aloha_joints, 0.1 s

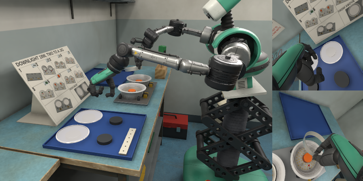R joints 116 11 -97 89 71 -106 120, 552 -2 916, 0 0 -100, 69 -72 0, 0, tips 15 42 124, 16 53 125, 6 45 63, -10 43 56, -22 42 51. L joints 82 78 -60 91 72 -65 24, 591 469 904, -1 0 -100, -98 -18 1, 14, tips 17 -26 106, 18 -68 108, 6 -44 74, -10 -40 66, -21 -39 59. Torso joints 160. Base. Camera 279 1169 1229, 22 -91 -36, -97 -24 0
[1.433, 1.359, -1.046, 1.585, 1.254, -1.136, 0.412, 0.15, 0.017, -0.026, 0.106, 0.018, -0.068, 0.108, 0.006, -0.044, 0.074, -0.010, -0.040, 0.066, -0.021, -0.039, 0.059, 2.030, 0.194, -1.694, 1.550, 1.234, -1.841, 2.089, 0.00, 0.015, 0.042, 0.124, 0.016, 0.053, 0.125, 0.006, 0.045, 0.063, -0.010, 0.043, 0.056, -0.022, 0.042, 0.051, 0.160, 0.000, 0.000, 0.000]

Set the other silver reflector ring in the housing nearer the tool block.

[1.433, 1.358, -1.046, 1.585, 1.253, -1.135, 0.413, 0.15, 0.017, -0.026, 0.106, 0.017, -0.068, 0.108, 0.006, -0.043, 0.074, -0.010, -0.040, 0.065, -0.021, -0.039, 0.059, 2.078, 0.185, -1.719, 1.626, 1.306, -1.842, 2.154, 0.00, 0.021, 0.069, 0.111, 0.023, 0.026, 0.111, 0.006, 0.045, 0.063, -0.010, 0.043, 0.056, -0.022, 0.042, 0.051, 0.160, 0.000, 0.000, 0.000]
